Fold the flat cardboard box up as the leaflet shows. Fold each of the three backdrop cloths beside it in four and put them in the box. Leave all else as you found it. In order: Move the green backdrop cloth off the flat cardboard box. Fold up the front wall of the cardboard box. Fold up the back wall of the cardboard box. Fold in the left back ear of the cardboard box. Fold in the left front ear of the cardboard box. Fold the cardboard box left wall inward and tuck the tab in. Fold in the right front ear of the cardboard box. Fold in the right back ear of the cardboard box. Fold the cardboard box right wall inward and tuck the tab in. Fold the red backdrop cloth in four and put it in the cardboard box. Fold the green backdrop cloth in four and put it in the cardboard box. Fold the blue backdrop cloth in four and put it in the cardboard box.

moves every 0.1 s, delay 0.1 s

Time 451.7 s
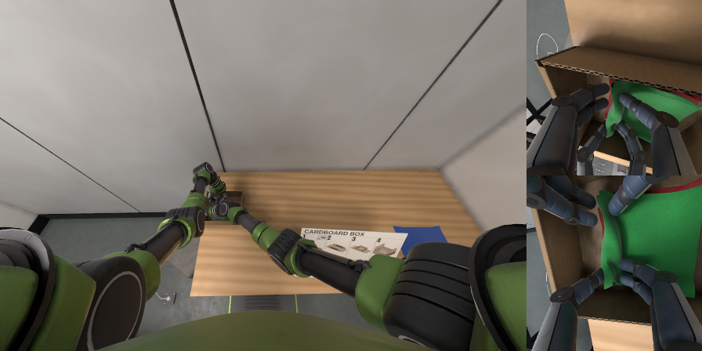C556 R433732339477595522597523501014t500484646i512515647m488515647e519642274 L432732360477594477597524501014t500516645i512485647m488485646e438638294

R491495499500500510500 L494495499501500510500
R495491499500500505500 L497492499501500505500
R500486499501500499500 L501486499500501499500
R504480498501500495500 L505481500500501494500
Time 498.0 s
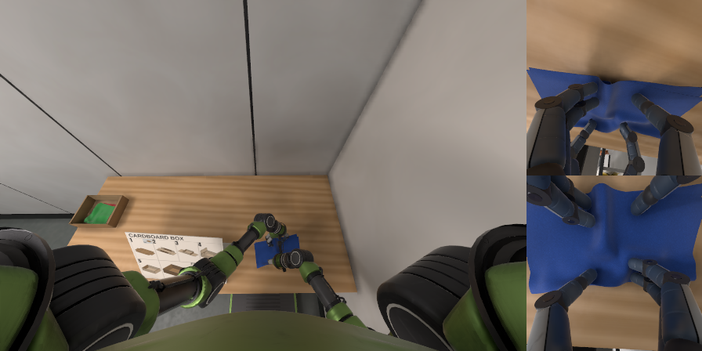C556 R521749287500597523598495520043t500467645i512526647m488529647e569649211 L518749308500597477598505520043t500532645i512471646m488473646e455654256

Rt500505500i500495500m500495500 L498503498500500502500t500495500i500505500m500505500
Ri500495500m500495500 Lt500495500i500505500m500505500
R501503499500501497500t500505500i500495500m500495500 L498503498499500503500t500495500i500505500m500504500
Rt500505500i500495500m500495500 Lt500495500i500505500m500505500
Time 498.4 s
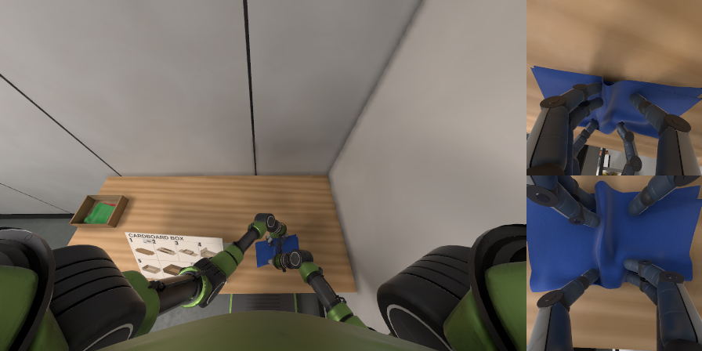C556 R521749287501597524598494520035t500470645i512521647m488523647e570649211 L518749308499597477598506520035t500529645i512476646m488479646e455654256

R501503499500500497500i500495500m500495500 L498503498499500503500t500495500i500505500m500504500
R502502499t500505500i500495500m500495500 Lt500495500i500505500m500504500
Rt500505500i500495500m500495500 Lt500495500i500505500m500505500
Rt500505500i500495500m500495500 Lt500495500i500505500
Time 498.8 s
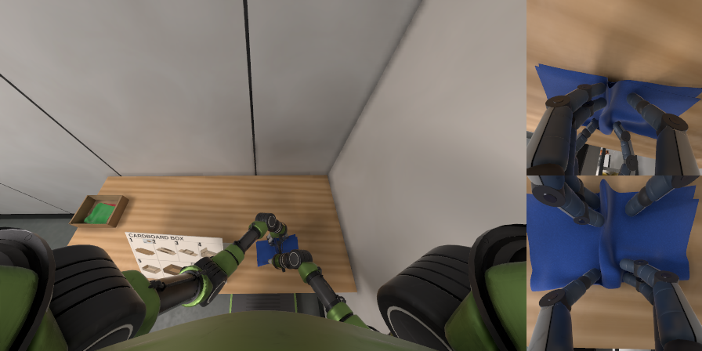C556 R521749287502597524598493520028t500472645i512516647m488519647e570649211 L518749308497597477598508520027t500526645i512481646m488483646e456654256

R501503499t500505500i500495500m500495500 Lt500495500i500505500m500505500
Rt500505500i500495500m500495500 Li500505500m500505500
Rt500505500i500495500m500495500 Lt500495500i500505500m500505500
R501502498t500505500i500495500m500495500 Li500505500m500505500
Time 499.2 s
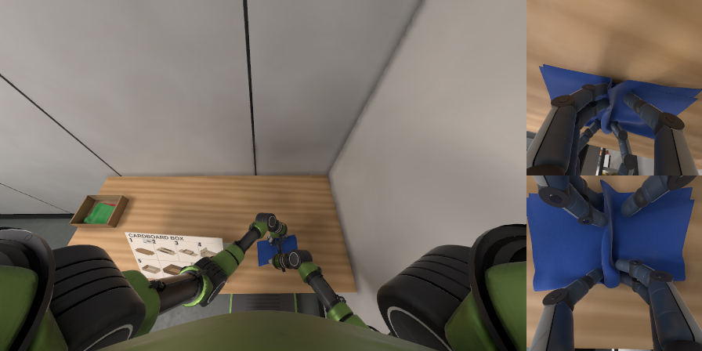C556 R521749287503597524598492520018t500477645i512510647m488513647e570649211 L518749308497597477598508520018t500522645i512486647m488488647e456654256

Rt500505500i500494500m500495500 L498502499t500496500i500505500m500505500
R501503498500500499500t500505500i500494500m500495500 Lt500496500i500504500m500505500
Rt500505500i500494500m500495500 Lt500496500i500504500m500505500
Rt500505500m500495500 L499503498t500496500i500504500m500505500
